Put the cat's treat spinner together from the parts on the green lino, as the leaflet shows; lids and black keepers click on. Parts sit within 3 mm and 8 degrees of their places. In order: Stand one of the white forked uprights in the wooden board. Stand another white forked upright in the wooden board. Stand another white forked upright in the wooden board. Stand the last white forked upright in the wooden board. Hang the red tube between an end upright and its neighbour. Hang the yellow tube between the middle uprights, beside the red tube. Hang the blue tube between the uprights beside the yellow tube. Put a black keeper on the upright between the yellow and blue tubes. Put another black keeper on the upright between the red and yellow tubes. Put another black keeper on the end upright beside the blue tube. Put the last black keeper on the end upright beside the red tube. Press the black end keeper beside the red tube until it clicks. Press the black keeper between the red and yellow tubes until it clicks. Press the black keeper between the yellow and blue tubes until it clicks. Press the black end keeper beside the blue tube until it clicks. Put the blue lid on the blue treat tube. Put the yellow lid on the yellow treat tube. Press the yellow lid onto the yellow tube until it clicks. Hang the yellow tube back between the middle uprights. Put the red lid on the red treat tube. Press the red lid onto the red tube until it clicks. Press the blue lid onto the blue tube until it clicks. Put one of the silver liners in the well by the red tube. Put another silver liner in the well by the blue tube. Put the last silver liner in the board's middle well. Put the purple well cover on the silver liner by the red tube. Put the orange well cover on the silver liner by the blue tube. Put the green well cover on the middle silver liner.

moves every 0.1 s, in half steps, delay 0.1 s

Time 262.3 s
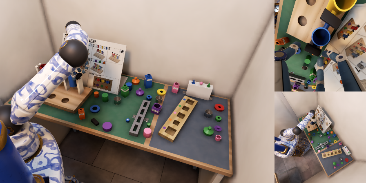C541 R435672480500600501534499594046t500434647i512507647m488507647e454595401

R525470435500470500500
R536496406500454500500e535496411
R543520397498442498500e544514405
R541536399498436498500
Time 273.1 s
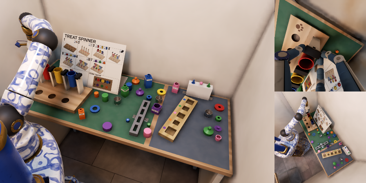C541 R372674504501600501536499593032t500447647i508506647m492505647e417603437

hold
R502502500506496511500
R504502499508494523500
R508502497511496529500
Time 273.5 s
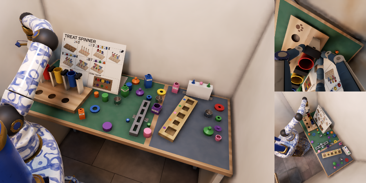C541 R372674504496600503534499594032t500447647i507506647m492505647e421603435

R506506499511498527500
R506506499510500523500
R506506499507500519500
R504506499504500513500
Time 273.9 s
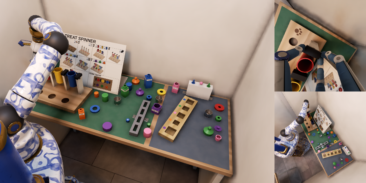C541 R372674504480598508534499594032t500447647i507506647m493505647e430603431

hold
R500506502
hold
R500506502502500498500
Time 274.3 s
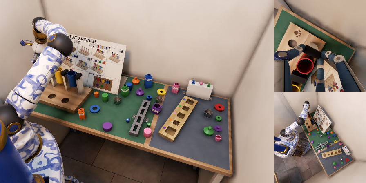C541 R373674503474596510534499594032t500447647i508506647m493505647e433604430

R498504502496498489500
R494500503493498481500
R494500503493498483500
R498500500496500490500
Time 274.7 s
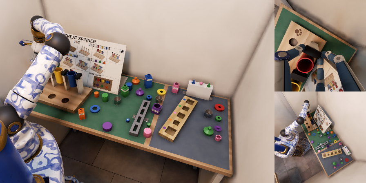C541 R372674504482598506533500594032t500447647i508506647m493505647e427604433

R504500497499500496500
R504500499
R506500499503500506500
R506502499506500513500
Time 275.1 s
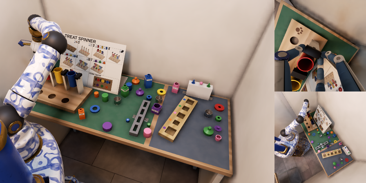C541 R373674504484599505533500594032t500447647i507506647m492505647e427603433

R506502497507500519500
R504504497508500521500
R502504500505500517500
R502504500504500513500
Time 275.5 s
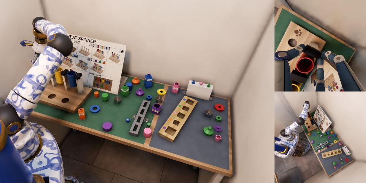C541 R373675503471595511533499594032t500447647i507506647m492505647e436605429

hold
hold
hold
Rt500492499i502501500m497501500
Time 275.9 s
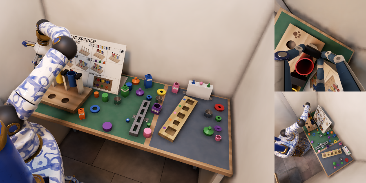C541 R373675503467594512533499594032t500447647i507506647m492505647e437606428

Rt500491499
Ri503501500
Rt500493499i502501500m497502500
Rt500497500m499501500
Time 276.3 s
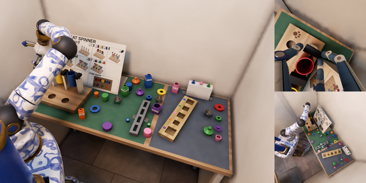C541 R373675503467594512533499594041t500439646i509507647m490506647e437606429

Rm499501500
Rt500499501i501500500
Rt500498501
hold
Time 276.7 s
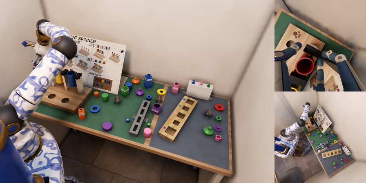C541 R373675503467594512533499594046t500433647i511507647m489507647e437606429

Rt500497500
Ri501500500
hold
R500498500t500510500i497497500m503498500
R500488500t500513500i495497500m505497500
R497478496500500498500m505496500
R492474489493500483500t500508499i494497499m505496499
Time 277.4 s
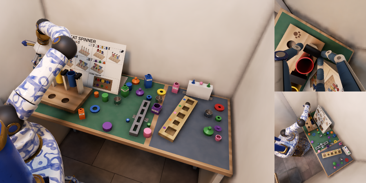C541 R373673503468594512533500594034t500444647i508505648m492505647e437605428

R485476482488502468500t500505500m504497499
R480482479484502456500t500505500m504498499
R482484477484504456500t500505500i498499499
R484490480489502470500t500505500
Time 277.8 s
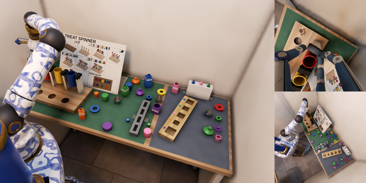C541 R371669499493600502534500594028t500450647i507505648m493505648e422599432

R492494489495502485500t500505500
Rt500505500
Rt500505500
Rt500505500
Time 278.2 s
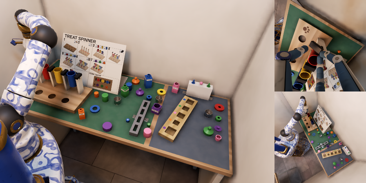C541 R370668498500600500535500594023t500456647i507503648m494503648e418598433

Rt500505500
Rt500505500
Rt500505500
R500500500t500505500
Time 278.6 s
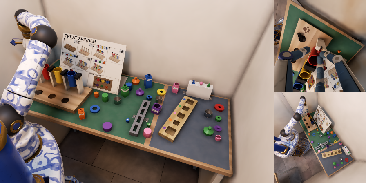C541 R370669498500600500535500594019t500462647i507503648m494503648e418598433

Rt500505500
Rt500505500
Rt500503501i500501499m499501499
Rt500503502m499501500
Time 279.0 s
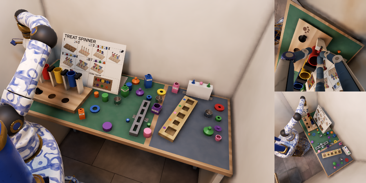C541 R370669498500600500535500594016t500467647i507503648m494503648e418598433

Rt500503501
Rt500503501i498500499m501500499
Rt500503501i498499498
Rt500503501
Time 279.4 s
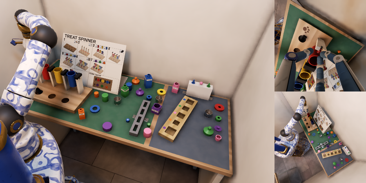C541 R370669498500600500535500594015t500470648i507504647m493504647e418598433

Rt500503501m502500499
Rt500504501m502500499
Rt500504501
Rt500505500
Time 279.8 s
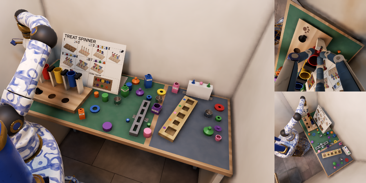C541 R370669498500600500535500594011t500475650i507503646m493503647e418598433

Rt500506499
Rt500507499
Rt500507499
Rt500506499
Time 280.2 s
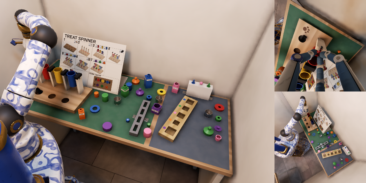C541 R370669498500600500535500594006t500482649i507503646m493503647e418598433

Rt500507498
Rt500507498
Rt500507498
Rt500505498
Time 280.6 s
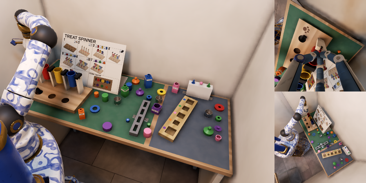C541 R370669498500600500535500594001t500489647i507503646m493503647e418598433

hold
Rt500503499
hold
hold
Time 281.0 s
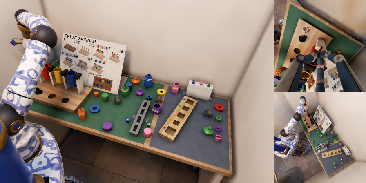C541 R370669498500600500535500594000t500492647i507504646m493504647e418598433

hold
hold
hold
hold
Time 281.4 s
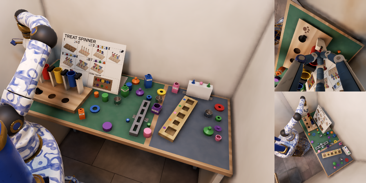C541 R370669498500600500535500594000t500492647i507504646m493504647e418598433

hold
hold
hold
hold
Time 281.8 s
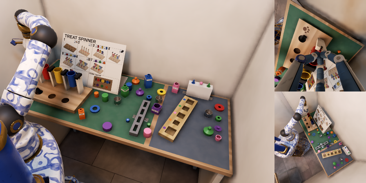C541 R370669498500600500535500594000t500492647i507504646m493504647e418598433

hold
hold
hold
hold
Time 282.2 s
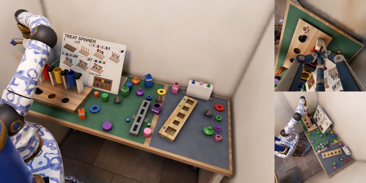C541 R370669498500600500535500594000t500492647i507504646m493504647e418598433

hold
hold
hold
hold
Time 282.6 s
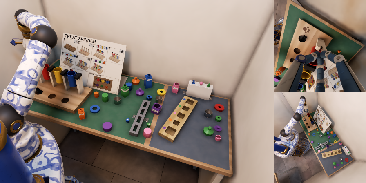C541 R370669498500600500535500594000t500492647i507504646m493504647e418598433

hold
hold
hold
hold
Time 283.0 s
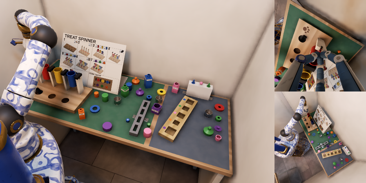C541 R370669498500600500535500594000t500492647i507504646m493504647e418598433

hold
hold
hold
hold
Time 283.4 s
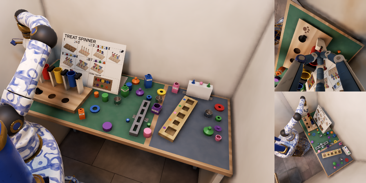C541 R370669498500600500535500594000t500492647i507504646m493504647e418598433

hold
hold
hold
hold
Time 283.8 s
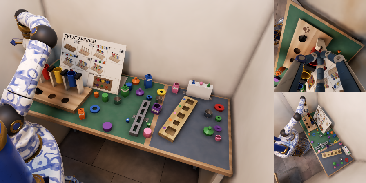C541 R370669498500600500535500594000t500492647i507504646m493504647e418598433

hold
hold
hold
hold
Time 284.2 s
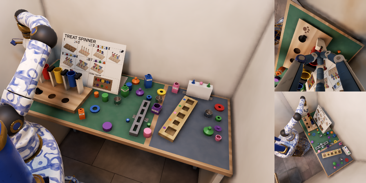C541 R370669498500600500535500594000t500492647i507504646m493504647e418598433

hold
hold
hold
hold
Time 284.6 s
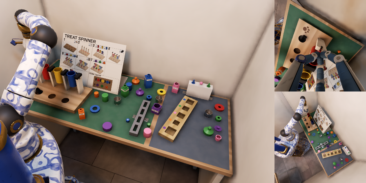C541 R370669498500600500535500594000t500492647i507504646m493504647e418598433

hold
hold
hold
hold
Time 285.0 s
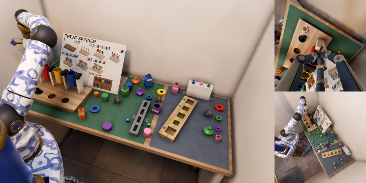C541 R370669498500600500535500594000t500492647i507504646m493504647e418598433

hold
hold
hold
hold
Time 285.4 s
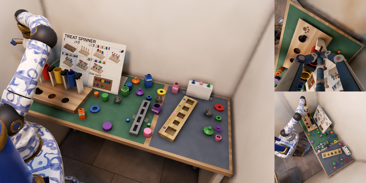C541 R370669498500600500535500594000t500492647i507504646m493504647e418598433

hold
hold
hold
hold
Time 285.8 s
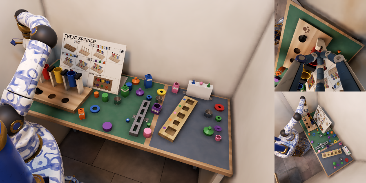C541 R370669498500600500535500594000t500492647i507504646m493504647e418598433

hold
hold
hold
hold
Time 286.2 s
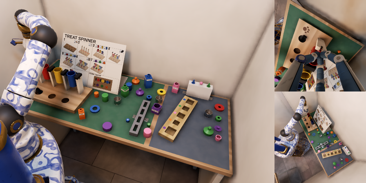C541 R370669498500600500535500594000t500492647i507504646m493504647e418598433

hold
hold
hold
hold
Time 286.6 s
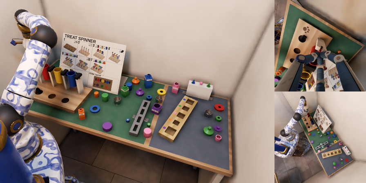C541 R370669498500600500535500594000t500492647i507504646m493504647e418598433

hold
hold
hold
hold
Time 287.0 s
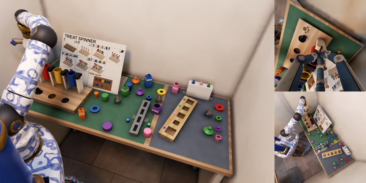C541 R370669498500600500535500594000t500492647i507504646m493504647e418598433

R497492482500496500500t500497500i503502501m497502500
R491484461498492500500t500491500i508505501m492504500
R484480432500486500500t500486500i512507501m487507500
R476492413500478500500t500483500i515509500m484509500
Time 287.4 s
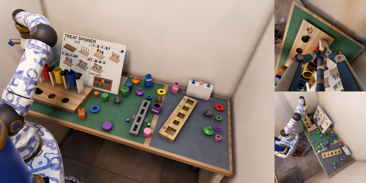C541 R369667493500600500532500595009t500487647i511506647m490506646e419596431

R481528414498470500500t500487500i512507500
R486566431498468500500
R495594460498470500500
R501602482498476500500
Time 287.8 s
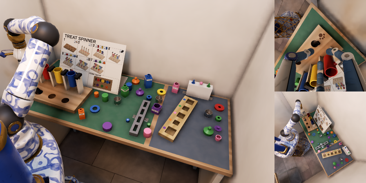C541 R365674477500600500512500599040t500472647i524514647m476514646e424591425

R503590493498486500500
R502570498
R500540500
R500516500
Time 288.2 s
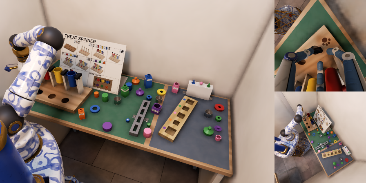C541 R365692475500600499503501600041t500471647i525514647m475514646e425598430

hold
hold
hold
hold
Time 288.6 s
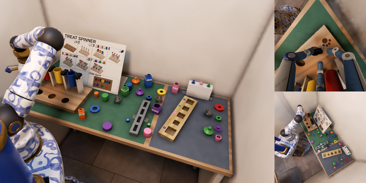C541 R365693475500600499503501600041t500471647i525514647m475514646e425599431

hold
Rt500498500i503502500m499501500
Ri505503501
Ri505503501
